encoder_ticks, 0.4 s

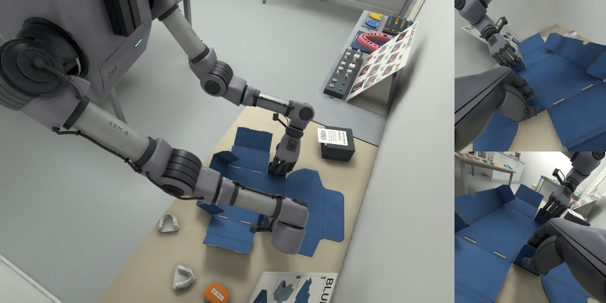R joints 38 -7 38 36 -88 -90, 501 -74 56, -21 7 -97, -6 99 9, 13, tips 15 33 124, 22 62 125, 5 61 125, -12 60 122, -31 61 109. L joints 30 0 54 43 -93 -84, 487 147 55, -20 -9 -97, -6 99 -8, 12, tips 15 -34 124, 22 -60 125, 5 -61 125, -12 -60 122, -31 -61 110. Torso joints 651. Base. Camera 479 -512 944, -16 59 -79, 96 29 3
2483,1963,2485,2463,1046,1028,13,15,33,124,22,62,125,5,61,125,-12,60,122,-31,61,109,2384,2049,2666,2532,991,1088,12,15,-34,124,22,-60,125,5,-61,125,-12,-60,122,-31,-61,110,651,0,0,2048

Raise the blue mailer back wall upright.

2484,1968,2483,2466,1045,1024,2,15,39,124,22,55,125,5,52,125,-11,52,122,-29,53,109,2385,2047,2664,2530,993,1088,1,15,-38,124,21,-53,125,5,-53,125,-12,-53,122,-29,-52,110,651,0,0,2048
